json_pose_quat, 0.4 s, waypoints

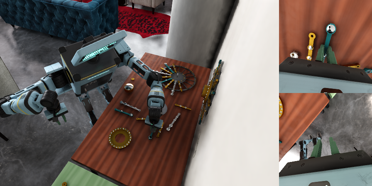R 356 -344 198, 1 0 -100, 0 -100 0, 26. L 638 147 12, 1 0 -100, -84 -55 -1, 11. Base. Camera 1120 -301 1120, -55 38 -74, 57 82 0
{"right": {"position": [0.356, -0.344, 0.198], "rotation": [0.002, 1.000, 0.000, 0.003], "gripper": 0.026}, "left": {"position": [0.638, 0.147, 0.012], "rotation": [0.001, -0.879, 0.477, -0.004], "gripper": 0.011}, "base": [0.000, 0.000, 0.000]}

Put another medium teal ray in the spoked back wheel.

{"left": {"position": [0.635, 0.158, 0.064], "rotation": [0.002, -0.883, 0.468, -0.004], "gripper": 0.000}}
